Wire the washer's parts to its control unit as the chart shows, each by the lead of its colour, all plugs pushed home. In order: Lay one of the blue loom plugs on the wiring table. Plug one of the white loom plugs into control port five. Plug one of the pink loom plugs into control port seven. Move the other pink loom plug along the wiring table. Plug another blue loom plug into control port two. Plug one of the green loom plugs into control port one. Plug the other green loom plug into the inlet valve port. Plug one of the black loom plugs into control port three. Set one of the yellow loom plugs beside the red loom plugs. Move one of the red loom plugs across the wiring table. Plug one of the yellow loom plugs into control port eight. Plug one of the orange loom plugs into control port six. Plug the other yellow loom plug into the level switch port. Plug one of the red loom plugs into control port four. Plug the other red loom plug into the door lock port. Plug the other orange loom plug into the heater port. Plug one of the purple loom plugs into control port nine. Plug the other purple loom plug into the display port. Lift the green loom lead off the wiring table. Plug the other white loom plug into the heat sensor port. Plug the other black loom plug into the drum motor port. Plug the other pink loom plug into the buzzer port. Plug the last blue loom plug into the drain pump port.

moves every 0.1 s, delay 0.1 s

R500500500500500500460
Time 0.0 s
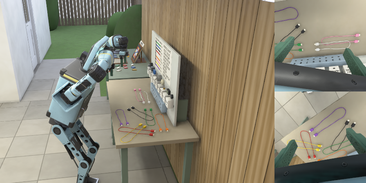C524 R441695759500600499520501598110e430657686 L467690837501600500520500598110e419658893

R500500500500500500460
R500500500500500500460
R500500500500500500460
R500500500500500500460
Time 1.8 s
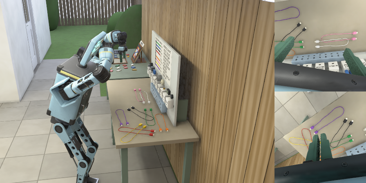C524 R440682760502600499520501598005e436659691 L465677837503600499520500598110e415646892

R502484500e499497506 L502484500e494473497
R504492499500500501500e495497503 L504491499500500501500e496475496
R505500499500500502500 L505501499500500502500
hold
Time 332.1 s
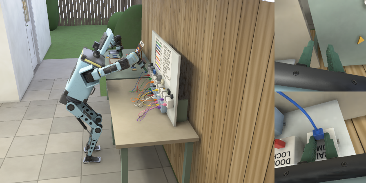C524 R525743935559580508486500599019e467697858 L453725999520598495526500597030e394715999

hold
R502501501500500500500
hold
hold
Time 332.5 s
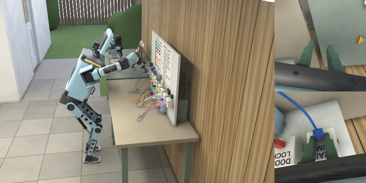C524 R525743935559581508486500599019e467696858 L453725999520598495526500597030e394715999

hold
R500500500
hold
hold
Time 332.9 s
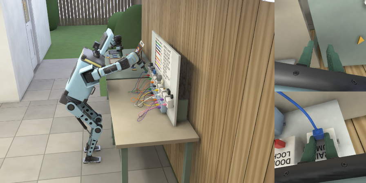C524 R525743935559580508486500599019e467696858 L453725999520598495526500597030e394715999

hold
R500500500500500500510
R500500500500500500507
hold
R497500500500500499500
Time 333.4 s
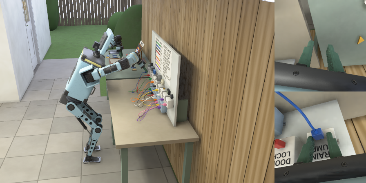C524 R525743935559580508486500599026e467696858 L453725999520598495526500597030e394715999

R491500498501501498500
R490499498
hold
hold
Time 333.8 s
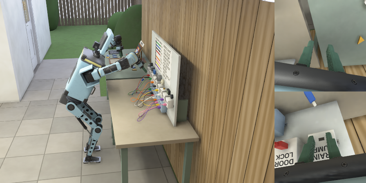C524 R522743934561579508487500599026e467695856 L453725999520598495526500597030e394715999

hold
hold
R500500500500500500474
hold
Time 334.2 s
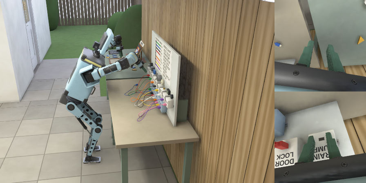C524 R522743934561579508487500599026e467695856 L453725999520598495526500597030e394715999

hold
hold
hold
hold
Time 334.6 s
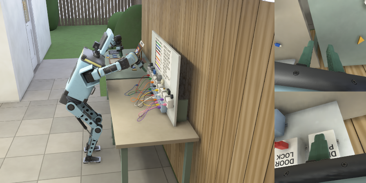C524 R522743934561579508487500599000e467695857 L453725999520598495526500597030e394715999

hold
hold
R508500501
R515500502
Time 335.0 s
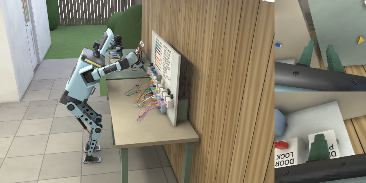C524 R522743934561579508487500599000e467696857 L453725999520598495526500597030e394715999

R516501502
R511500502
R508500501
R503501500
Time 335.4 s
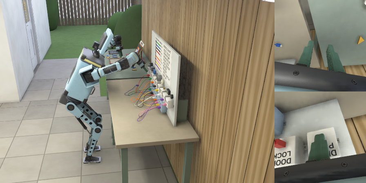C524 R525743935559580508487500599000e467697858 L452725999520598495526500597030e394715999

R502501500
hold
hold
R492501499500499500530
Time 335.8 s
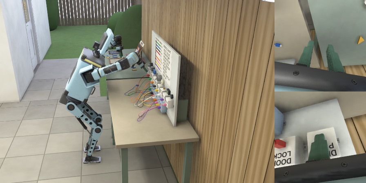C524 R525743935560579508487500599000e467696858 L453725999520598495526500597030e394715999

R480503499499496501500
R471510500497488505500
R468519501495481509500
R472526503493477511500
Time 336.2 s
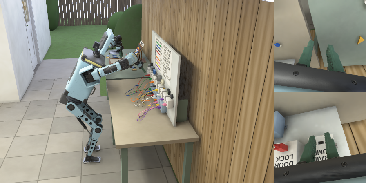C524 R516746935555583513475502597030e468697853 L453725999520598495526500597030e394715999

R478529505493475511500
R481530506493473512500
R483528505493474512500
R484526504493476511500
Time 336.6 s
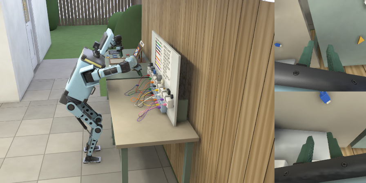C524 R506759937533592520440504580030e470705851 L453725999520598495526500597030e394715999

R485523503494478510500
R489518502496483507500
R493512501497489505500
R496506501
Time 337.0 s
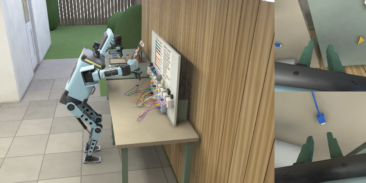C524 R501767938515597520419500559030e471711853 L453725999520598495526500597030e394715999

R498502501499498501500
hold
hold
R500510500501500499500
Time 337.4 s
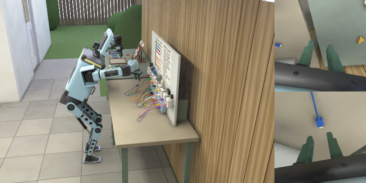C524 R500768938512597519417499556030e471711854 L453725999520598495526500597030e394715999

R499521500
R498529501501499499500e502511501
R498531501
R499526500
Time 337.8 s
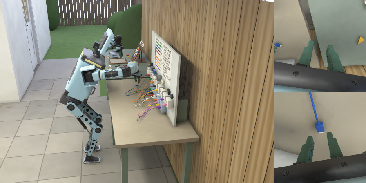C524 R499778939513597521417500556030e472716854 L453726999520598495526500597030e394716999

R500518500
R500510500
hold
R500500500
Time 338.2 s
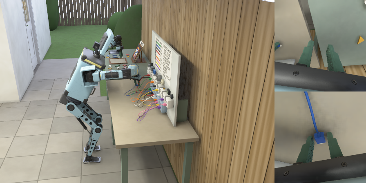C524 R499785939514597521417500556030e472719854 L453725999520598495526500597030e394716999

hold
R500500500500500499470
hold
R500500500500500500500
hold
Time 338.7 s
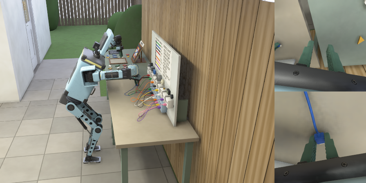C524 R499785939514597521417500556019e472719854 L453725999520598495526500597030e394716999

hold
hold
R500489500500502500500
R501478499501505499500
R506467498503512497500
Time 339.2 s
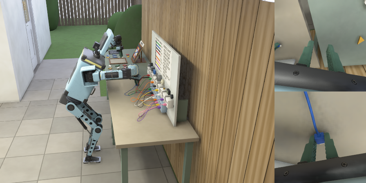C524 R499781939515597521418500557019e472716853 L453725999520598495526500597030e394716999

R511462497505520495500
R514457496506525494500
R516456495505528493500
R517456495505528492500
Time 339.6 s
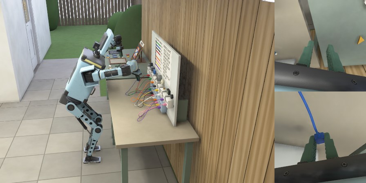C524 R504765937529593521440501580019e470706851 L453725999520598495526500597030e394716999

R517458495504527491500e492471506
R519462495504526492500e492474509
R519470496503522493500
R519485498502515495500
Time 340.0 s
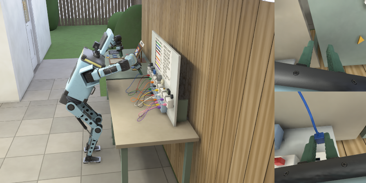C524 R512747935547588511476501597019e467695855 L453725999520598495526500597030e394715999

R517495500501508497500
R510501501
hold
R500500500500500500500
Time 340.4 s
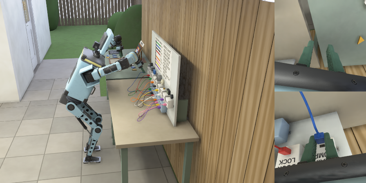C524 R517745935551586507487500599019e467695857 L453725999520598495526500597030e394715999

hold
hold
R502500499
R505500498
R507500499
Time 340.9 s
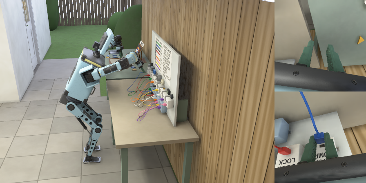C524 R518745934551586507487500599019e467696857 L453725999520598495526500597030e394715999

R509500500
R508500501
R508500501
R510499502
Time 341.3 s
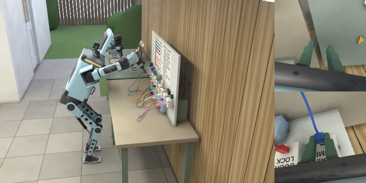C524 R522745934551586507487500599019e467697859 L453725999520598495526500597030e394715999

R513500502
R515500501
R515500501
R507500500
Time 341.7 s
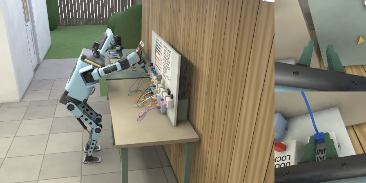C524 R524745935549587506486500599019e467698861 L453725999520598495526500597030e394715999

R502500499
R501500499
hold
hold
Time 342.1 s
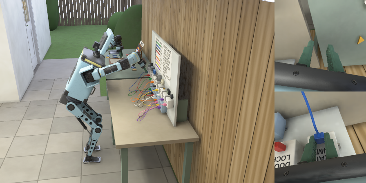C524 R524745935550586507486500599019e468697860 L453725999520598495526500597030e394715999

R501500499500500499511
hold
hold
hold
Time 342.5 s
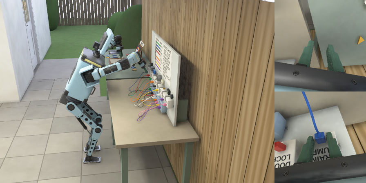C524 R524745934551586507486500599030e468697859 L453725999520598495526500597030e394715999

R499499500
R494494500500500501500
R488488498500500502500
R477484497500500504500
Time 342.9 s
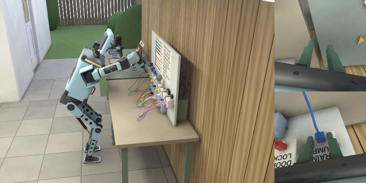C524 R522742934550586507486500599030e467696859 L453725999520598495526500597030e394715999

R467484495499501506500
R459486494498500509500
R455488494498500511500
R453491494499500512500e495488492
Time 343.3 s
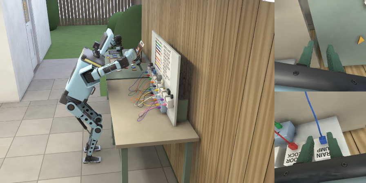C524 R505736932539592505486500599030e465691855 L453725999520598495526500597030e394715999

R452492494499500512500
R457493494498500511500
R464494495498500509500
R473496496499500507500
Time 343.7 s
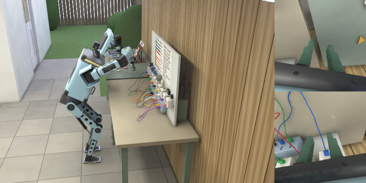C524 R487733930526597504486500599030e463687852 L453725999520598495526500597030e394715999

R481497497499500506500
R490498499
hold
hold
